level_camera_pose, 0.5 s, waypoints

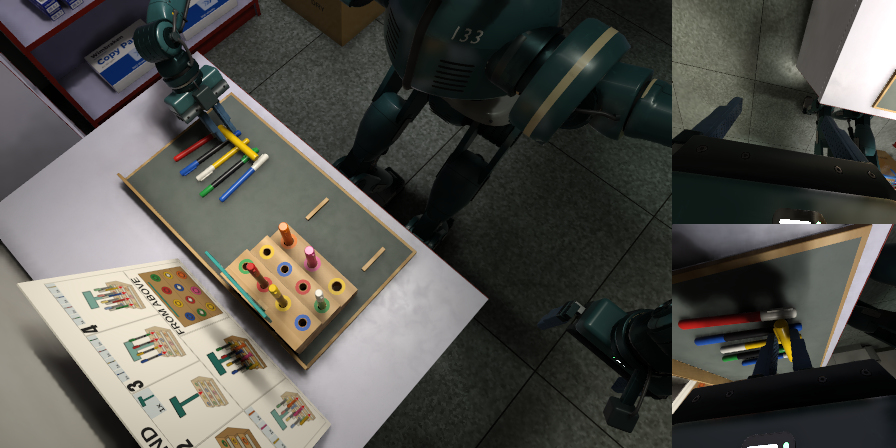R -245 781 495, 36 88 -31, 67 -1 74, 18. L 329 636 44, 0 100 0, -72 0 69, 110. Base. Camera 824, -2 94 35, 100 2 0
R439695374536588469567499574018 L582659261500600500428500569110 B500500500

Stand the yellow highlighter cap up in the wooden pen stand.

R440691373536588469566499575000
